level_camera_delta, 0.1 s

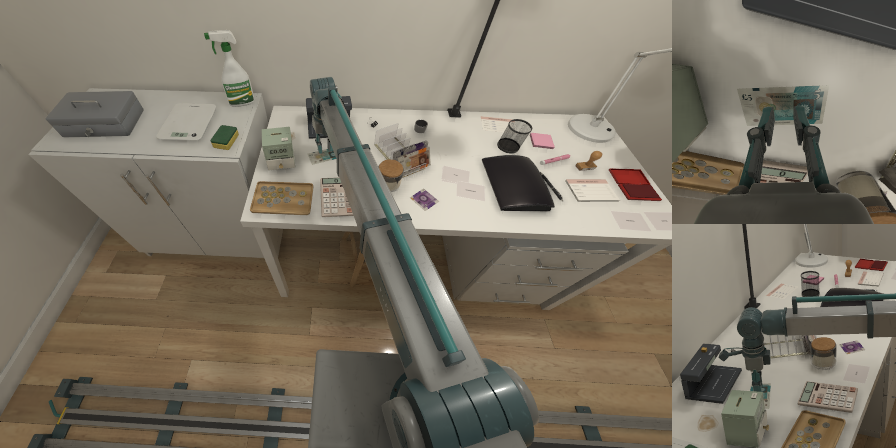R -42 739 856, 0 100 0, 94 0 33, 26. Camera 776, 0 82 57, 100 0 0

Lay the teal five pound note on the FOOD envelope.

R500507499
